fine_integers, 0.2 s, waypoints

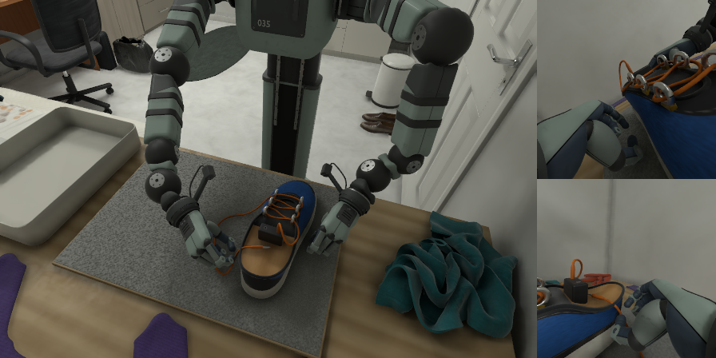R 661 87 69, -5 82 -57, 88 31 36, 8, tips 14 25 90, 15 54 92, 5 37 62, -8 34 56. L 576 215 35, 36 -44 -82, -91 4 -42, 7, tips 15 -25 91, 15 -54 92, 5 -36 62, -8 -34 55. Base. Camera 939 224 582, -68 -19 -71, -30 95 3
66116,8664,6863,-12048,-20836,-10463,758,1402,2512,9039,1457,5384,9183,513,3678,6249,-816,3402,5565,57564,21457,3544,19573,-22583,9333,713,1482,-2521,9061,1462,-5353,9176,541,-3635,6209,-809,-3366,5523,0,0,0

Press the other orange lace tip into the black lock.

66061,8737,6788,-12057,-20833,-10449,737,1409,2519,9038,1438,5345,9165,508,3680,6261,-817,3398,5522,57577,21475,3585,19594,-22582,9326,686,1466,-2514,9057,1535,-5394,9174,539,-3642,6227,-811,-3367,5489,4,-4,-2
